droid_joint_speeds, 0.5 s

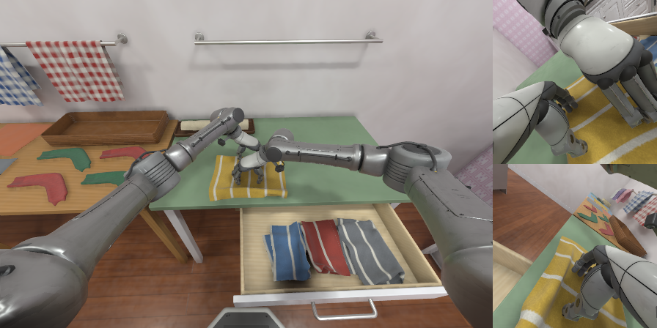R joints 64 39 -76 96 86 -45 -23, 619 -10 823, 0 0 -100, 7 100 0, 66, tips 12 10 134, 25 92 135, 7 92 135, -12 93 131. L joints 63 13 -42 52 81 -73 -59, 733 -17 829, 0 -1 -100, 6 100 -1, 66, tips 12 -10 134, 25 -92 135, 7 -92 135, -12 -93 132. Torso joints 726. Base. Head 0 46. Camera 138 0 1426, 69 0 -72, 0 -100 0

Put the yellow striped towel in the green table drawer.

[-0.03, 0.03, -0.02, 0.11, -0.11, 0.02, 0.11, 0.36, 0.000, 0.000, 0.000, 0.000, 0.000, 0.000, 0.000, 0.000, 0.000, 0.000, 0.000, 0.000, 0.00, -0.02, 0.00, -0.06, 0.00, 0.02, -0.05, 0.36, 0.000, 0.000, 0.000, 0.000, 0.000, 0.000, 0.000, 0.000, 0.000, 0.000, 0.000, 0.000, 0.000, 0.000, 0.000, 0.000, 0.00, 0.00]
